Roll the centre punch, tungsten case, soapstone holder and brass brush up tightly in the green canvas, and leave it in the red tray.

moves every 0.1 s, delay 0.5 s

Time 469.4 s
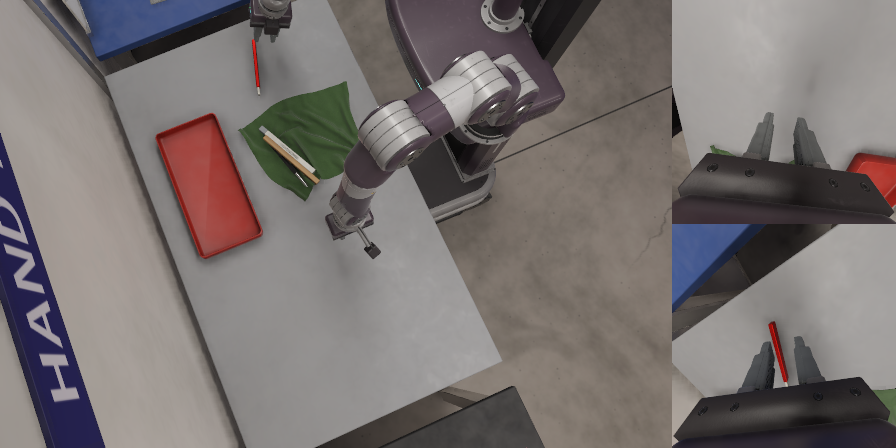C577 R449850451477597498597523511030e472726454 L501846325500600500408500461030e519723337

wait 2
R498498480501496497500 L485501514500493500497
R495498462502491494497 L470503527500486500494
R495499463501492494500 L471503526500487500500
R497499475500495495500 L481502517500492500500
R499498482500496497500 L488501512500494500500
R498497484500496498500 L491501511501495500500
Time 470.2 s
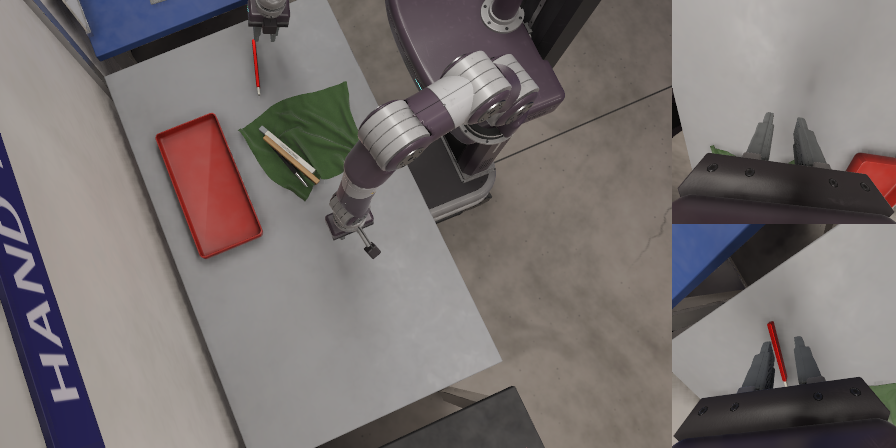C577 R449850451479598498597521511030e472725454 L501846325500600500408500461030e519723337

R498498485500497498500 L491501510501495501500
R499499489501498498500 L489501510500495501500
R500500494 L489501510500495500500
R501499498501499500500 L494500507500497500500
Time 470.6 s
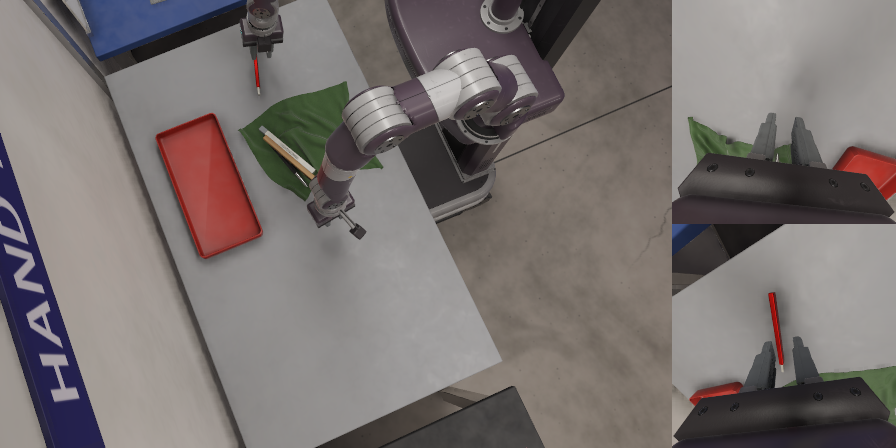C577 R447850438487599498597513521027e470725444 L491848334500600499415500447024e512725345

hold
hold
L501499500
R501499500500500500500
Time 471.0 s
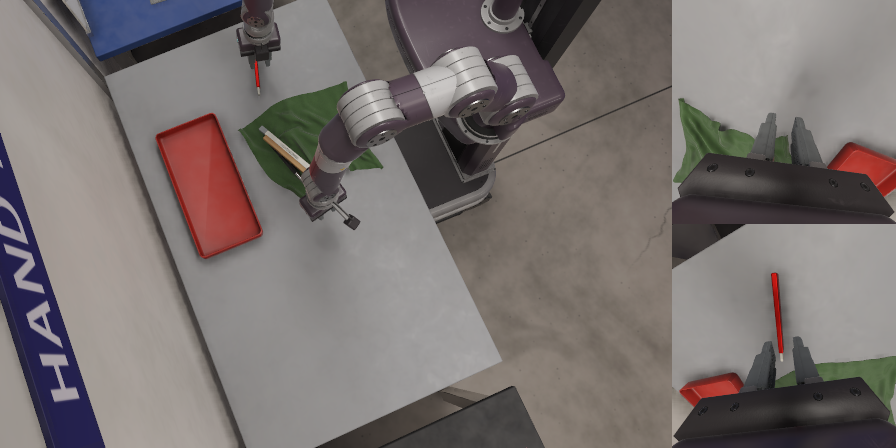C577 R447850433490599497596511525027e468725439 L486848338500600500420500441024e510726348

hold
R502500501
R502500501500500501500
hold
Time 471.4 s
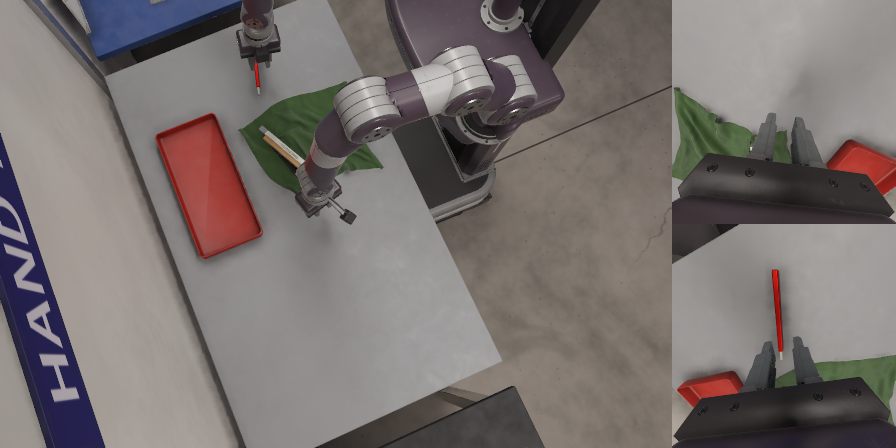C577 R447850432490599498596511526027e467724438 L485849340500600500421500438024e509727349

R501499497499499500500 L501500500
R500499493499498498500
R499499487501497497497 L497502503500498500500
R498499476502495496500 L490505510500493500500
